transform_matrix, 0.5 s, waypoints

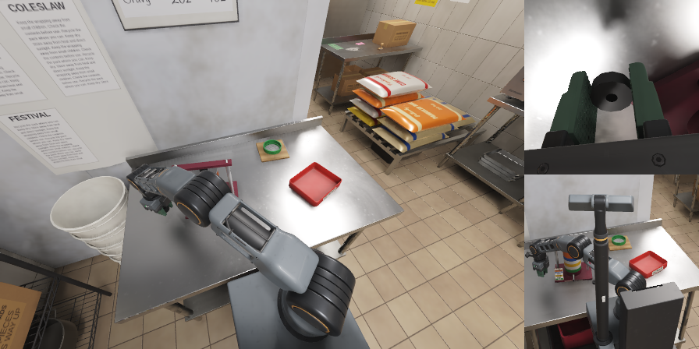R 534 386 72, 0 0 -100, 81 -59 0, 30. Base. Head -18 48. Camera 15 142 747, 63 -21 -75, -31 -95 0
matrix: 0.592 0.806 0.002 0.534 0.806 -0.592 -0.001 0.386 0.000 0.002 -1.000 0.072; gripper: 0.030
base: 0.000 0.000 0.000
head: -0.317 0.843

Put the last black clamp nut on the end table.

matrix: 0.684 0.729 0.004 0.532 0.729 -0.684 0.006 0.388 0.008 -0.001 -1.000 0.016; gripper: 0.000
